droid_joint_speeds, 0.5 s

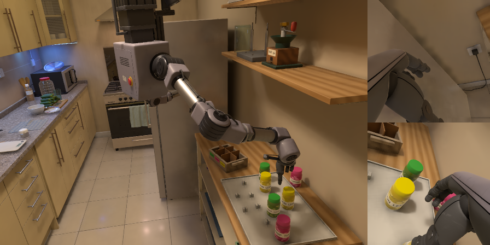R joints -13 62 80 100 -51 -65, 369 -574 1000, 0 1 -100, 79 62 1, 65, tips 15 7 125, 24 87 125, 5 87 125, -11 40 66, -27 38 59. L joints 21 19 73 22 -58 -7, 592 424 1005, 0 0 -100, -100 0 0, 96, tips 15 12 123, 26 -105 124, 5 -106 125, -16 -106 122, -40 -102 103. Torso joints 675. Base. Camera -487 -1196 1699, 47 80 -38, 85 -53 -6

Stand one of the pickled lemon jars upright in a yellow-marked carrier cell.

[0.35, -0.12, -0.53, -0.01, -0.27, -0.32, 0.32, 0.000, 0.000, 0.000, 0.000, 0.000, 0.000, 0.000, 0.000, 0.000, 0.000, 0.000, 0.000, 0.000, 0.000, 0.000, 0.00, 0.00, 0.00, 0.00, 0.00, 0.00, 0.00, 0.000, 0.000, 0.000, 0.000, 0.000, 0.000, 0.000, 0.000, 0.000, 0.000, 0.000, 0.000, 0.000, 0.000, 0.000, 0.000, 0.000, 0.000, 0.000]
